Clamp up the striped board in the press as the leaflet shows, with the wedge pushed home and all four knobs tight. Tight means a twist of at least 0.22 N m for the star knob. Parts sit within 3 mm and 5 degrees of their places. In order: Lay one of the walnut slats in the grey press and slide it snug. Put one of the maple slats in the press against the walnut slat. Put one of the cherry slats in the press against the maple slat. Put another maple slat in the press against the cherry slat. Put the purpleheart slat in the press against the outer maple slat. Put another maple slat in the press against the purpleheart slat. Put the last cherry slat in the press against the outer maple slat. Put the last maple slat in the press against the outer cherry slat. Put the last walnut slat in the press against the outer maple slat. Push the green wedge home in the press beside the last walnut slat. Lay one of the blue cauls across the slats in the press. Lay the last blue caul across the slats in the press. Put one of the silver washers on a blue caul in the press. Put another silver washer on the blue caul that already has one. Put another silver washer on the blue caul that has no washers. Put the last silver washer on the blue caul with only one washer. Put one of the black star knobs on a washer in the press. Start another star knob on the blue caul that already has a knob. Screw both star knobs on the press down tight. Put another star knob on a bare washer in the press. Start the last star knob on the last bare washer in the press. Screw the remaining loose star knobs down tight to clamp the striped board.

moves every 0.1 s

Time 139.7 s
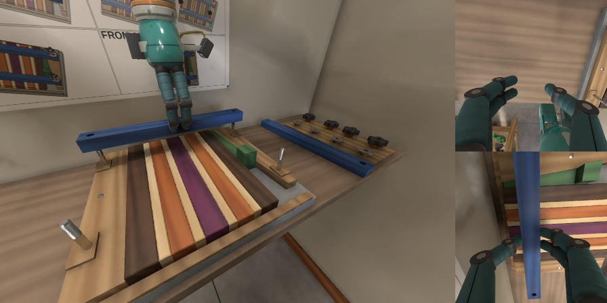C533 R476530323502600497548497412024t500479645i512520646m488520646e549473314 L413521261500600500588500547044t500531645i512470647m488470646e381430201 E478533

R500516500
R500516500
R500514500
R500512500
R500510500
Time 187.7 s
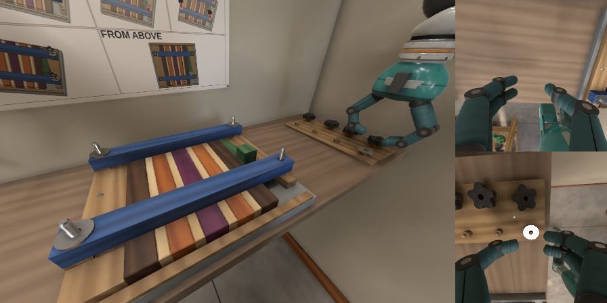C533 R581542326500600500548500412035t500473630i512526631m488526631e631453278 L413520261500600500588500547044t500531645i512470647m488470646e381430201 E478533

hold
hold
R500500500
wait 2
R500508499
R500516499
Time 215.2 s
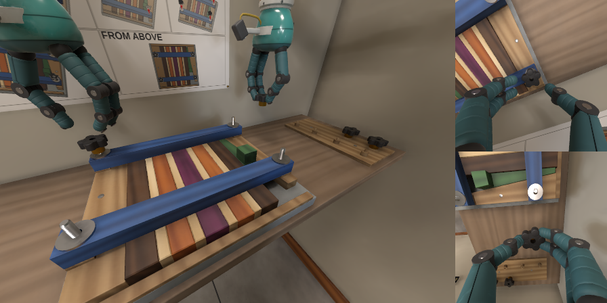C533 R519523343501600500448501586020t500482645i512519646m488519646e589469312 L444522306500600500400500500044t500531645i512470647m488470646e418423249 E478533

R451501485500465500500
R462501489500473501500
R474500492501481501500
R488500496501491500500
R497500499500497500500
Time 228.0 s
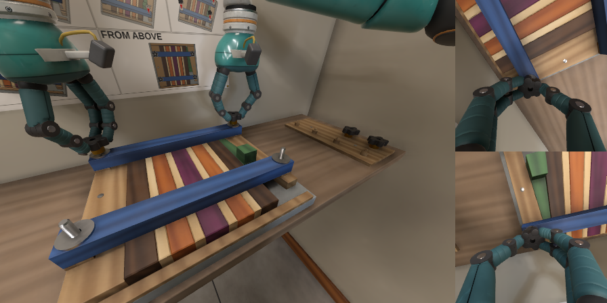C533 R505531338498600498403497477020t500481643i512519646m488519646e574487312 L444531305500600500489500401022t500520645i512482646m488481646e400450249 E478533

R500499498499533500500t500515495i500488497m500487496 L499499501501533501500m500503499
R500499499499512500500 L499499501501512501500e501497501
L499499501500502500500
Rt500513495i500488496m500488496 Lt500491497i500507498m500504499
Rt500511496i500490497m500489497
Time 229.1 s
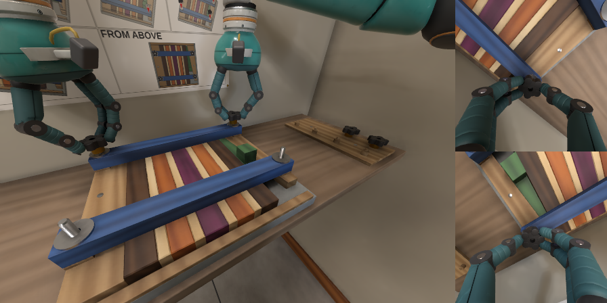C533 R505531338497600498400497497026t500478645i512522647m488521646e574487312 L444530305500600500470500405027t500523645i512479646m488479646e400450249 E478533

R499500499502456501500t500490500i500510500m500510500 L499500500500456500500t500509500i500489500m500490500
R499500499502449501500i500508500m500511500 L500500500500449499500t500509500i500489500e503493500
R500500500502448501500t500493501m500509500 L501500500500448499500t500507500
R501499501502448500500t500498501m500502500 L501499500500448500500t500502500i500498500
R501500500502448500500 L500501499499448499500i500501500
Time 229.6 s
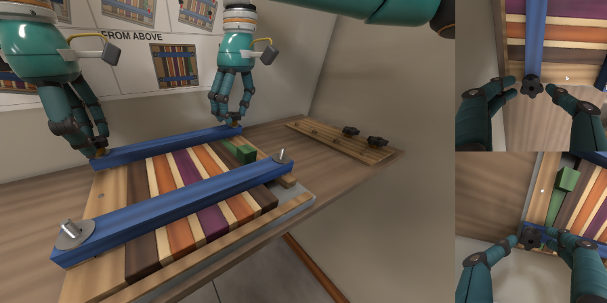C533 R505531338497600498433497425046t500469645i512530647m488533646e575484313 L444531306500600500548500412047t500532645i512467646m488470646e402447249 E478533

R500500500502449501500m500498500 L500499500500449499500i500502500
R499500500502448501500 L499499500500448500500e504491501
R500499500502448501500 L500500500500448500500
R500499500502448501500 L501500500500448499500
R500500501502448501500 L500500500500449499500
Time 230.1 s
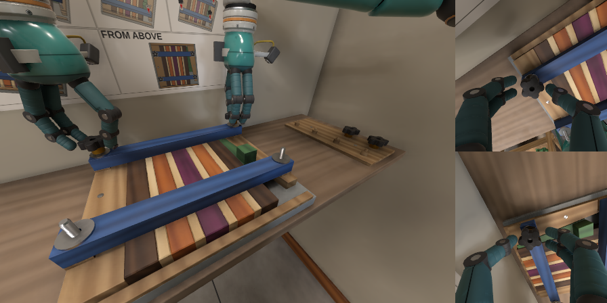C533 R505531338497600498533499406045t500469646i512531647m488531646e576481313 L444531305500600500600500499046t500532645i512469646m488469646e403444249 E478533

R500500500502448500500 L500499500499449499500e505491501
R500500500502449501500 L500500500499448499500
R500499500502448501500 L500499500500448500500
R500500500502448501500 L500500500500448500500
R500500500502447501500 L500500500500448500500
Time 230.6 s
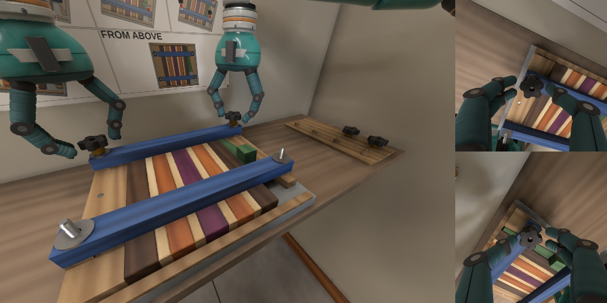C533 R505531338497600498593502464045t500469646i512531647m488531646e576479314 L444531305500600500565500576046t500532645i512469646m488469646e405440250 E478533

R500500500502448501500 L500500500499448499500e508490502
R500500500502448501500 L500500500499448499500
R500500500502448501500 L500499501500448500500
R500500500502448501500 L500500500500448500500
R500499500502448501500 L500500500500448499500
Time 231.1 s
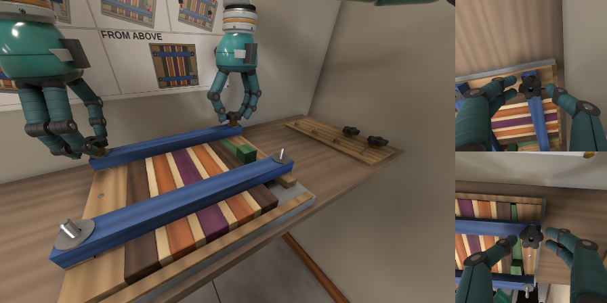C533 R505531338497600498576504565045t500469646i512531647m488531646e576477314 L444531305500600500465500594046t500532645i512469646m488469646e409435250 E478533

R500500500502448501500 L500500500500449499500
R500500500502448501500 L500500500499448500500
R500500500502449501500 L500500500499448500500e513488502
R500500500502448501500 L500500500500448499500
R500500500502451501500 L500499500500451499500
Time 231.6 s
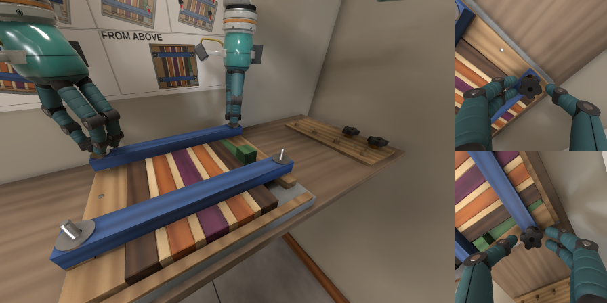C533 R505531338497600498490502599045t500469646i512531647m488531646e576476314 L444531306500600500403500524046t500532645i512469646m488469646e414430251 E478533

R500501500502469500500 L500501499499470500500
L500500501500489500500
R500499500500498500500 L500500500
hold
hold
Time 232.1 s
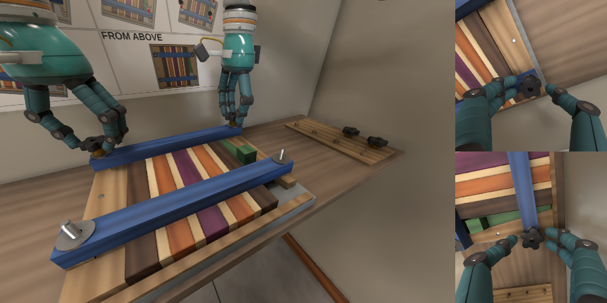C533 R505531338497600498463500593045t500469646i512531647m488531646e577476314 L444531305500600500400500497046t500532645i512469646m488469646e416428252 E478533

R500500500500502500500t500505500i500495500m500496500 L500500500500502500500t500497500i500504500m500503500
R500500500500503500500t500511500i500488500m500488500 L500500500500503500500t500489500i500512500m500511500
R500500500500504500500t500504499i500497499m500498500 L500500500500504500500t500489500
R500500500500506500500t500515495i500489497m500489497 L500500500500506500500t500497500i500502500m500502500
R500500500499510500500t500504500i500499500m500495500 L500500500500511500500t500487496i500510497m500510498
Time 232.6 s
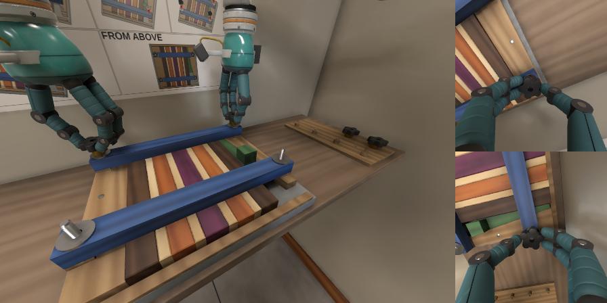C533 R505531338497600499469500595029t500477645i512524646m488524646e577476314 L444531305500600500400500504028t500523645i512479646m488477646e415429251 E478533

R500500500499517500500t500508498i500493499m500494499 L500500500500517501500t500480492i500515495m500516495
R500500500499533499500t500515495i500486496m500490498 L500500500500532501500t500486495i500510497m500511497
R500500500498548499500t500521491i500481494m500486495 L501499500500547500500i500509497m500510497
R500500500498554499500t500518493i500484495m500489496 L500499500500554500500t500487495i500509497
R501500501498555499500i500487496m500489496 L500499499501555501500t500483494i500512496m500512496
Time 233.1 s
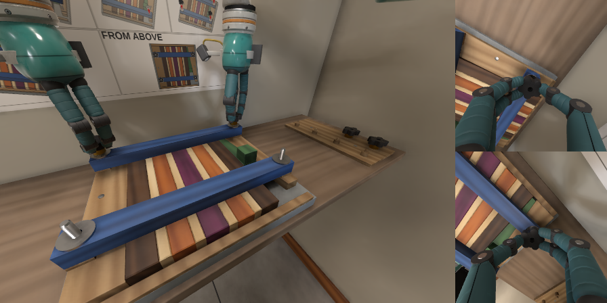C533 R504531338497600498535503594021t500481644i512519646m488518645e576476314 L444531306500600500424500565022t500520644i512482645m488480646e411433251 E478533

R501500500498555499500t500516494i500489497m500490497 L500499499501555501500t500482493i500513496m500513496e492507499
R502500500498556499500 L500499499500556501500t500481492i500514495m500514495
R502500500498556499500 L500499499500556501500
R502500500498555499500 L499499499500555501500t500483493i500512496m500512496
R502500499498556499500t500514495i500492498m500492498 L499499498500555501500t500484494i500511497m500510497
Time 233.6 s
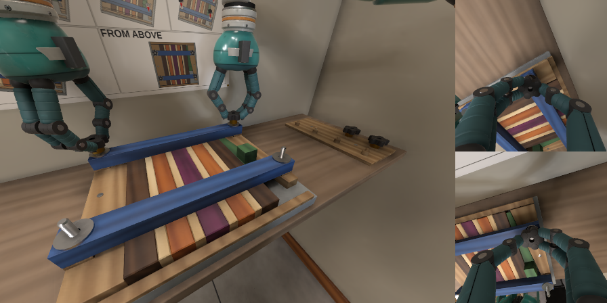C533 R504531338497600499598503519021t500480645i512518646m488518645e576478314 L444530306500600500517500599021t500520645i512482645m488482645e407438250 E478533

R502500499498556499500t500513495i500493498m500494498 L499499499500555500500t500485494i500510497e495507498
R502500499497556499500t500512496i500494498m500495498e500507498 L499499499500555500500t500486495i500509497m500509498
R502500499497556499500t500511496i500495498m500496498 L499500499501556501500t500487495i500508497m500508498
R502500499498555499500t500510497i500496499 L498500499501556501500t500488496m500507498
R502500498498556499500m500497499 L498499499500556501500t500489496i500507498m500506498
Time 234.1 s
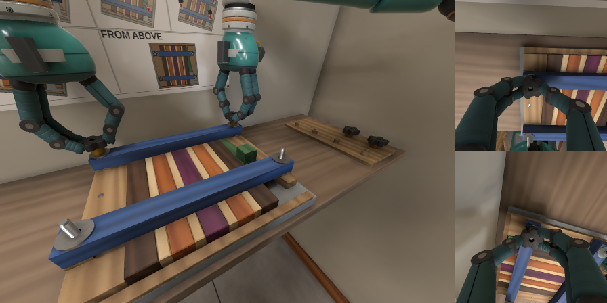C533 R504531338497600499566501425022t500479645i512519646m488518646e576480314 L444531305500600500593500537022t500520645i512483646m488482646e404443250 E478533

R501500498497557499500 L498499499500556501500i500506498e496506499
R501500498497556499500t500510497i500496499 L498500499501555500500t500490496i500505498m500505498
R501500498497556499500t500509497 L498500500501556500500t500490497
R501500498497555499500i500496499 L498499500500555501500t500491497m500504499e498505499
R501500498497555499500t500508497i500497499 L498499500500555501500t500490497
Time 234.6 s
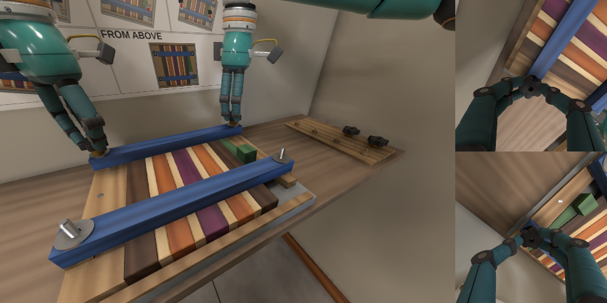C533 R505531338497600499468498405022t500480645i512519646m488518646e575483313 L444531305501600500579499438022t500521645i512483646m488481646e402447249 E478533

R501500498498555499500 L499499500501555501500
R500500498498556499500 L498499500501556501500
R500500498497556500500i500495498m500495498 L498499500501556501500e498503499
R500500498497555500500t500509497e498510498 L499499501501555501500
R499500498498551500500i500494498m500494498 L499499501501551500500
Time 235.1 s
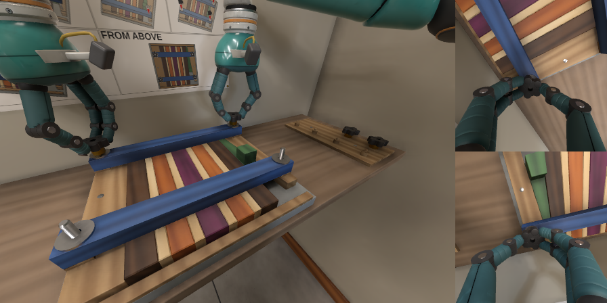C533 R505531338497600498402497478022t500481645i512520646m488519646e574486312 L444531305500600500488500401022t500520645i512482646m488481646e401450249 E478533

R499500499499533500500t500509497i500493498m500493498 L499499501500533500500t500491497m500505498
R499500499499512500500t500510497 L499499501500512500500t500492497
hold
hold
R499500499500498500500t500507498i500495499m500495499 L499500501500498500500t500494498i500504499m500504499
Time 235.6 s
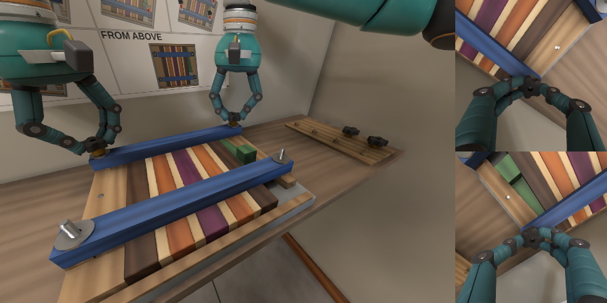C533 R505531338497600498400498508021t500481645i512520646m488519646e574488312 L444531305500600500459500409022t500520645i512482646m488481646e400451249 E478533

R499500499500496500500t500502499i500498499m500498499 L500500501500496500500t500498500i500501500m500501500
R499500499500493500500t500499500i500501500m500501500 L500500501501493500500t500501500i500499500m500499500
R499501499500487501500t500498500i500502500m500502500 L499500501501487500500t500502500i500498500m500498500
R499500499501472501500t500497500i500504500m500504500 L499501500500471500500t500503500i500496500m500496500
R499500499502456501500t500496500i500505500m500505500 L499500500500456500500t500504500i500495500m500495500e503494501
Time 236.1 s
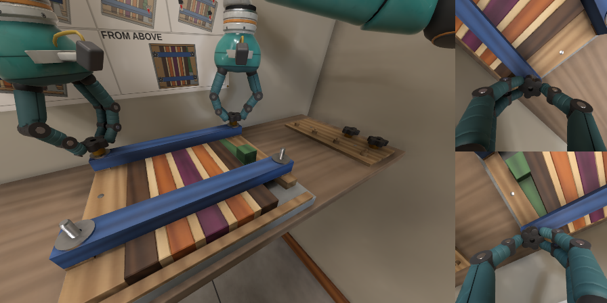C533 R505531338497600498401497484026t500478645i512522647m488521646e574487312 L444531305500600500482500402027t500523645i512480646m488479646e400451249 E478533

R499500499502449501500t500490500i500509500m500511500 L499500500500449499500t500509500i500489500m500490500
R500500500502447500500t500490500i500507500m500510500 L500500500500447499500t500507500i500488500m500492500
R501500500502447500500t500491500m500507500 L500501500499447499500m500495500e503494502
R500500501502448501500t500497500m500501500 L501500501499448500500i500498500
R500500500502448501500t500501500 L501499500500448500500
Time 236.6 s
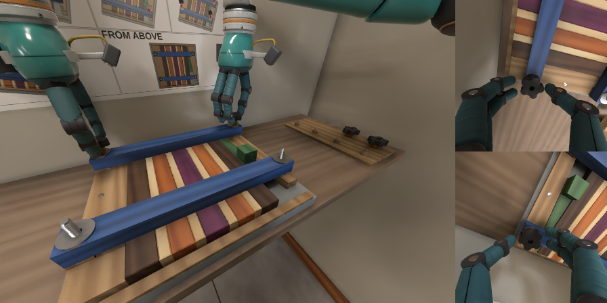C533 R505531338497600498448497415047t500466645i512530647m488532646e575484313 L444531305500600500563500422046t500531645i512467646m488470646e402447249 E478533

R500499500502447501500 L500499500500448500500
R500499500502448501500 L499500500500448499500e503492500
R500500500502448501500 L500500500500447499500
R501500500502448500500 L500499500500448500500
R501500500502448500500 L500500500500449500500
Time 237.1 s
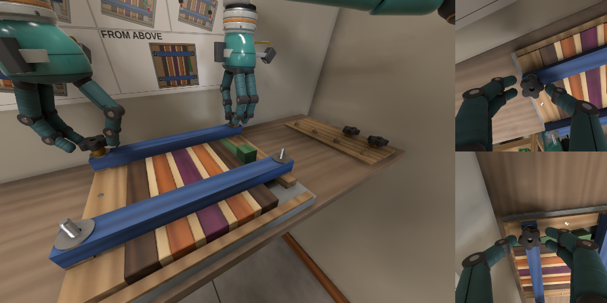C533 R505531338497600498551500414045t500468645i512530647m488531646e576481314 L444531305500600500598500518045t500531645i512469646m488470646e403443250 E478533

R500500500502448501500 L500500500500449499500
R499500500502447501500 L500500500500448499500e505491501
R499500500502447501500 L500500500499448499500
R500499500502449501500 L501500500499448499500
R501500500502448501500 L500500500500447500500
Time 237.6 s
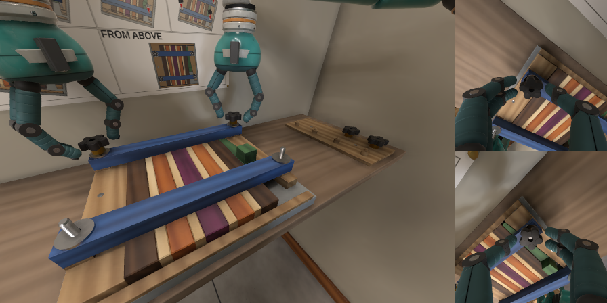C533 R505531338497600498600503493045t500468645i512530647m488531646e576479314 L444531305501600500541500591045t500531645i512469646m488470646e406440250 E478533

R500500500502448501500 L500500500500448500500e508489501
R500500500502448501500 L500500500500449500500
R500499500502448501500 L500499500500448499500
R500501500502448500500 L500500500499448499500
R500500500502448500500 L500500500499448499500
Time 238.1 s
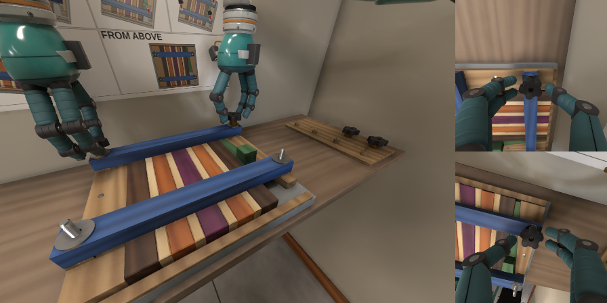C533 R505531338497600498570503572045t500468645i512530647m488531646e576477314 L444531305500600500457500590045t500531645i512469646m488470646e409435251 E478533

R500500500502447501500 L500500500500448500500
R500500500502447501500 L501500500500448500500e512487502
R500500500502448501500 L501500500500448499500
R500500500502452501500 L500500500500452499500
R500499500501469501500 L499499500499469500500
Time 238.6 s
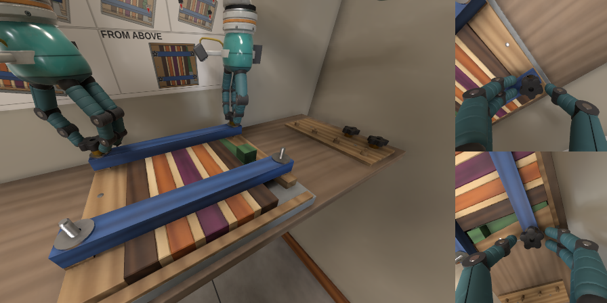C533 R505531338497600499472501596045t500468645i512530647m488531646e577476314 L444531305500600500400500508045t500531645i512469646m488470646e415429251 E478533

R500499500500488500500
L500500500500498500500
hold
hold
R500500500500502500500t500504500i500496500m500497500 L500500500500502500500t500496500i500503500m500504500
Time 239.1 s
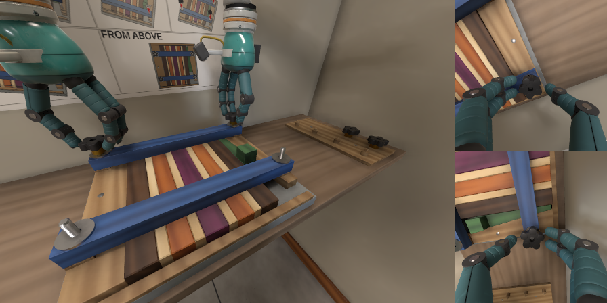C533 R505531338497600498462501593045t500468645i512530647m488531646e577475314 L444531305500600500400500497045t500531645i512469646m488470646e415429252 E478533

R500500500500503500500t500511500i500489500m500489500 L500501500500504500500t500489500i500511500m500511500
R500501500500504500500t500511500i500489500m500489500 L500501500500505500500i500511500
R500501500500506500500t500508498i500494498m500494499 L500500500500506500500t500496499i500503500m500503500
R500500500500510500500t500516493i500487495m500489496 L500500500500510500500t500485494i500508497m500511496
R500500500499517500500t500520491i500483494m500487495 L500500500500517500500t500473487i500517493m500521492
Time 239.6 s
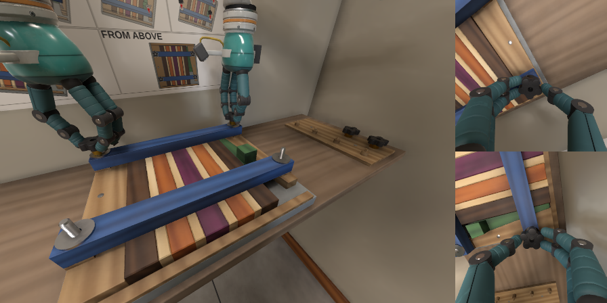C533 R505531338497600498472501596027t500478644i512523646m488521645e577475314 L444531305500600500400500509030t500524645i512478646m488476647e414430252 E478533

R500499500499533499500i500483494 L501499500500533500500t500469485i500521492m500525490
R500499500498548499500t500521491i500483494m500485495 L501499499500547501500t500468484i500522491m500527489
R501499500498554499500i500483494m500485495 L501499499501554501500t500472486i500521492m500521491
R501499500498556500500t500524489i500483494m500483494 L501499499500556500500t500475488i500519493m500520493
R501499500498556499500t500525488i500482493m500482493 L501499498500557500500t500476489i500517494m500518493e492508498
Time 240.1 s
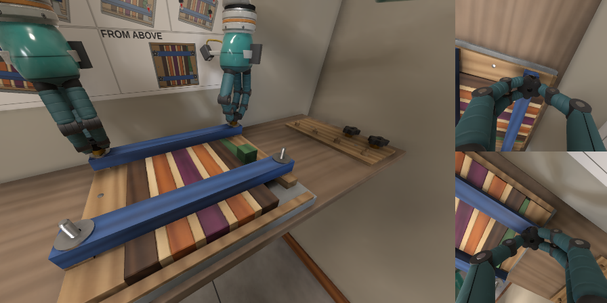C533 R504531338497600498553503585020t500481644i512518645m488518645e577476314 L444531306500600500439500580019t500518643i512482644m488482645e410435251 E478533

R501499500498555499500t500524489i500484494m500484494 L500499498500555501500t500477490i500516495m500517494
R502499500498556499500t500522490i500485495 L500499498501556501500t500478490i500515495m500516494
R502499500498556499500t500521491i500486496m500486495 L500499498500556501500t500479491i500513495m500514495
R502499499497557499500i500487496 L499499498500556501500t500481492i500512496m500513496
R502499499497556500500t500520491i500488496m500487495 L499499498500556501500t500482493i500511496m500512496
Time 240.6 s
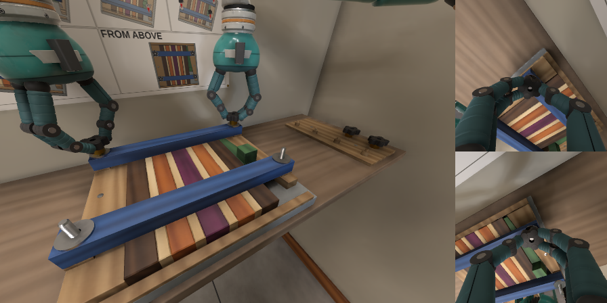C533 R504531338497600499600503509020t500480644i512517645m488517645e576478314 L444531306500600500527500596020t500519644i512482645m488482645e406440250 E478533

R502499499498556500500t500519492i500489496m500488496e500507498 L499499498501556501500t500483493i500510496m500511496e495506498
R502499499498556499500t500518493i500490497m500489497 L498499499501556501500t500484494i500509497m500510497
R502499499497555499500m500490497 L498499499500556500500t500485494i500508497m500509497
R501499499497556499500t500517493i500491497 L498499499500556501500
R501499498498556499500t500516494i500492498m500491497 L498499499500556501500t500486495i500507498m500508498e496505499
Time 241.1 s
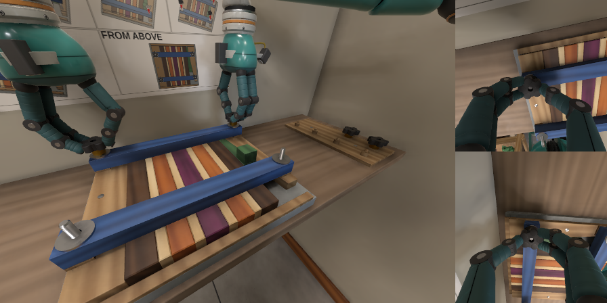C533 R504532338497600498549500413020t500480644i512517645m488517646e575481313 L445531305500600500599500515021t500520644i512482645m488482645e403445249 E478533

R501499498498556499500t500515495i500493498m500492497 L498499499501556501500m500508497
R501499498497556499500t500514495 L498499500501556501500
R501500498497556499500t500513495i500494498m500493497 L498499500500556501500t500487495m500508497
R501500498498556500500 L498499500500556501500i500507498m500507498e498504499
R501499498498556500500t500512495i500495498m500493497 L498499500501556501500t500488496i500506498
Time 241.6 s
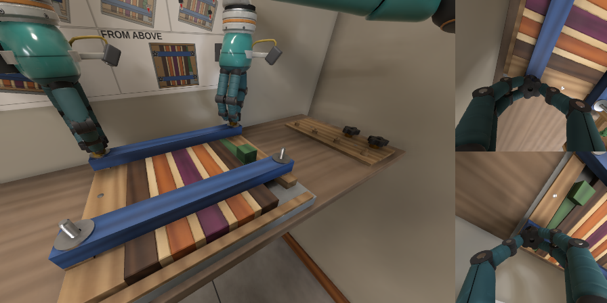C533 R505531338497600499450498414021t500480644i512518646m488518646e575483313 L445531305500600500564500423021t500520645i512482645m488482646e402448249 E478533

R500499498497555500500t500512496i500494498 L498499501501556500500
R500499498497556499500 L498499501501556500500
R500499498497556499500 L499499501501556501500t500489496m500507498e498503500
R499499498498551500500i500492497m500491496 L499499501501552501500m500506498
R499499499499533500500 L499499501500534500500i500505498
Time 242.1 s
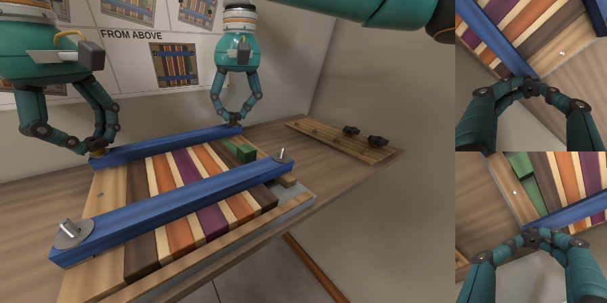C533 R505531338498600499400498497021t500481644i512519646m488519646e574486313 L444531305500600500468500405021t500520645i512482645m488482646e400450249 E478533

R499499499499512501500 L499499501500512500500
Rt500509497i500494498m500493497 Lt500490496
Rt500507498i500495499m500494498 Li500506498
R499499499500499500500t500506498i500496499m500495498 Lt500492497i500504498m500505498
R499499499500498500500t500502499i500498499m500498499 L500499501501498500500t500497499i500501499m500502499
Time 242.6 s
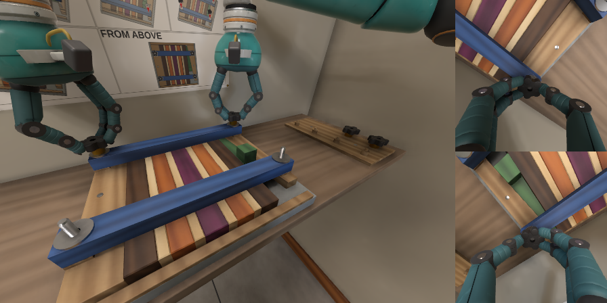C533 R505531338497600498400498508021t500481644i512519646m488519646e574487313 L444531305500600500458500409021t500520644i512481645m488481646e400451249 E478533

R498500499500496500500t500499500i500501500m500501500 L500499501501496500500t500501500i500499500m500499500
R499500499500493501500t500498500i500502500m500502500 L500499501500493500500t500502500i500498500m500498500
R499500499501487501500t500497500i500504500m500504500 L500499501500488500500t500503500i500496500m500497500
R499500499501472501500t500497500i500505500m500505500 L499500501500472500500t500504500i500495500m500495500
R500500499501456500500t500491500i500509500m500510500 L499500500500457500500t500509500i500490501m500490500e502494500
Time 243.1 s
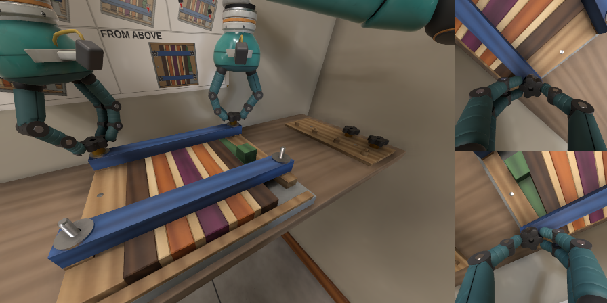C533 R504531338497600498401497484029t500476644i512523646m488523646e574486313 L444531306500600500481500402030t500524645i512477645m488478646e400450249 E478533

R501500500502449500500t500490501m500510501 L500500499500450499500t500510500i500489501
R500500501502449501500t500491501 L501500500500449499500i500491501m500494501
R500500500502449501500t500497501m500502501 L500500500499448499500t500502501i500498501
R500500500502447501500t500501500m500499500 L500499500500447500500i500501500e504492501
R500499500502448501500 L500499500500448500500t500498500
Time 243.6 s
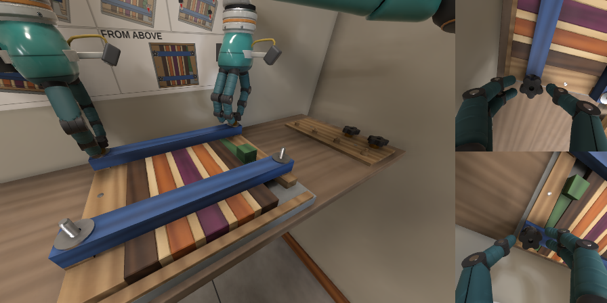C533 R505531338497600498457497410047t500467646i512530646m488532647e575483313 L444531305500600500570500428047t500533646i512468647m488469647e402447249 E478533

R500499500502449501500 L501500500500449499500t500499500i500502500
R500500500502448501500 L500501500500449499500i500501500
R500500501502448500500 L500500500500449500500e504492501
R500500500502448500500 L500499500500448500500
R500500500502448501500 L500499500499448499500
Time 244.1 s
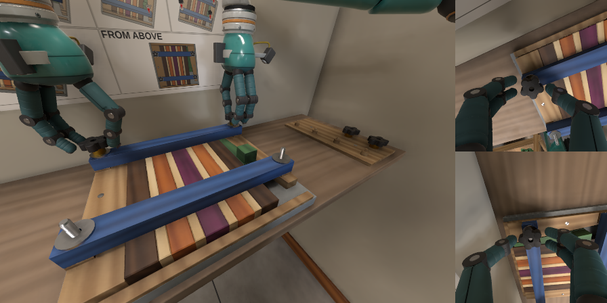C533 R505531338498600498550499413045t500468645i512530646m488531647e575480314 L444531305500600500599500516046t500532646i512469647m488469647e403444250 E478533

R500500500502448501500 L500500500500448499500e504492501
R500499500502447501500 L500500500500447499500
R500499500502448501500 L500500500500448500500
R500500500502448501500 L500500500499449500500
R500500500502448501500 L500500500499449499500e507491501
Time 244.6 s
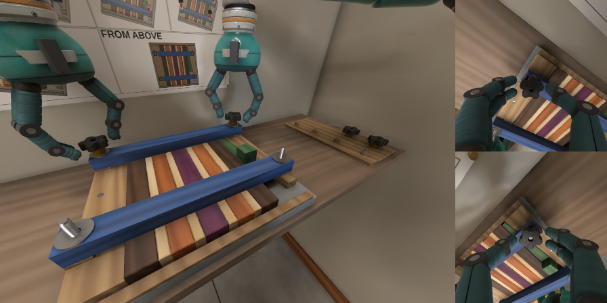C533 R504531338497600498599502483045t500468645i512530646m488531647e576478314 L444531305500600500551500586046t500532646i512469647m488469647e405440250 E478533

R500500500502448501500 L500499500500448499500
R500499500502448501500 L500499500500448500500
R500501500502448501500 L500501499499448500500
R500500501502448501500 L500500500500448499500
R500500500502448501500 L500499501500449499500e508489501
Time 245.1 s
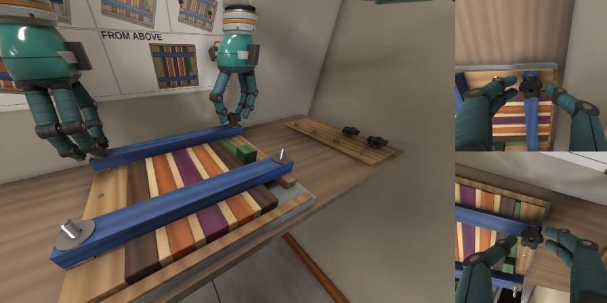C533 R504532338497600498562503578045t500468645i512530646m488531647e576477314 L444531305500600500450500586046t500532646i512469647m488469647e409436250 E478533

R500500499502448501500 L500500500500449500500
R500500500502449501500 L500500500500449500500
R500499500502448500500 L500500500499448499500
R500499500502452500500 L500500500499452499500
R500500500501470501500 L500500500500470500500
